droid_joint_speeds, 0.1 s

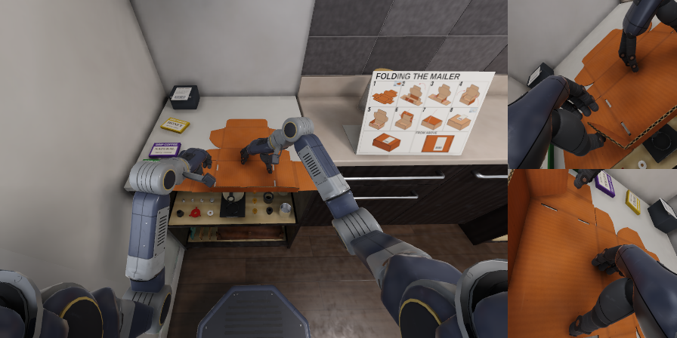R joints 11 46 -36 74 48 -79 -36, 561 -21 16, 3 1 -100, 45 90 2, 93, tips 15 -8 124, 21 101 125, 4 100 125, -12 101 122, -28 101 104. L joints 22 16 -27 118 11 -81 -1, 496 153 66, 23 -5 -97, -95 21 -24, 32, tips 14 -23 124, 21 -69 125, 4 -69 125, -12 -70 122, -28 -72 109. Torso joints 468. Base. Camera 106 -1 554, 63 -1 -77, -2 -100 0

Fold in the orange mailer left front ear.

[0.00, 0.00, 0.00, 0.00, 0.00, 0.00, 0.00, 0.07, 0.000, 0.000, 0.000, 0.000, 0.000, 0.000, 0.000, 0.000, 0.000, 0.000, 0.000, 0.000, 0.000, 0.000, 0.000, -0.28, 0.06, -0.14, -0.02, -0.27, -0.02, 0.34, 0.70, 0.000, 0.000, 0.000, 0.000, 0.000, 0.000, 0.000, 0.000, 0.000, 0.000, 0.000, 0.000, 0.000, 0.000, 0.000, 0.000, 0.000, 0.000, 0.00]
